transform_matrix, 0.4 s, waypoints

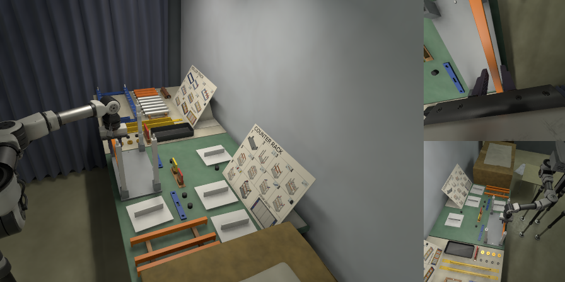R 542 523 151, -1 0 -100, -100 -2 1, 27. Base. Camera 501 -591 908, 35 76 -55, 92 -38 6
matrix: 0.020 -1.000 -0.009 0.542 -1.000 -0.020 -0.004 0.523 0.003 0.010 -1.000 0.151; gripper: 0.027
base: 0.000 0.000 0.000

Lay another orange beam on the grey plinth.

matrix: 0.020 -1.000 -0.011 0.542 -1.000 -0.020 -0.005 0.523 0.004 0.011 -1.000 0.186
